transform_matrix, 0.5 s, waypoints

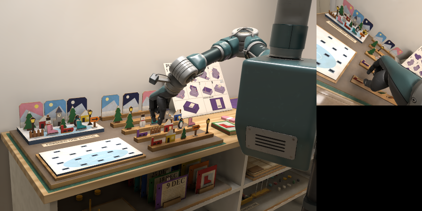R 475 -149 934, 0 1 -100, 93 -37 -1, 7, tips 15 31 125, 16 62 126, 6 44 74, -10 40 66, -22 39 59. Base. Camera -88 752 1280, 51 -82 -27, -84 -54 6
matrix: 0.370 0.929 -0.003 0.475 0.929 -0.370 0.009 -0.149 0.007 -0.006 -1.000 0.934; gripper: 0.007; thumb: 0.015 0.031 0.125; index: 0.016 0.062 0.126; middle: 0.006 0.044 0.074; ring: -0.010 0.040 0.066; little: -0.022 0.039 0.059
base: 0.000 0.000 0.000

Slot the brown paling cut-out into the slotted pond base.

matrix: 0.381 0.925 0.005 0.540 0.925 -0.381 0.007 -0.245 0.008 0.002 -1.000 0.879; little: -0.021 0.039 0.059
